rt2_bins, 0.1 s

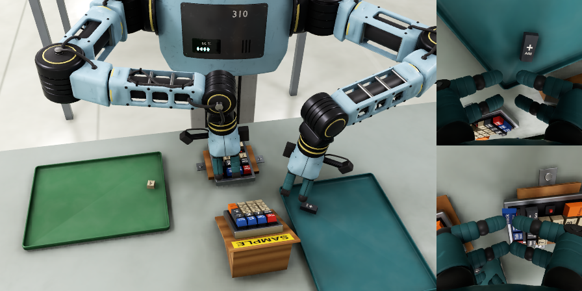R 367 11 45, 0 8 -100, -100 -8 0, 5, tips 19 -11 109, 19 11 109, -19 7 107, -19 -7 107. L 407 162 31, -4 -12 -99, 95 -32 0, 14, tips 19 15 109, 19 -15 109, -19 -15 109, -19 15 109. Base. Camera 1044 -2 781, -72 -1 -70, -1 100 0

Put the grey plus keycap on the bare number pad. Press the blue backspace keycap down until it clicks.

0 127 129 128 128 128 131 255 128 128 128 128 128 128 128 128 128 128 128 128 131 129 127 128 128 126 222 128 128 128 128 128 128 128 128 128 128 128 128 128 128 128
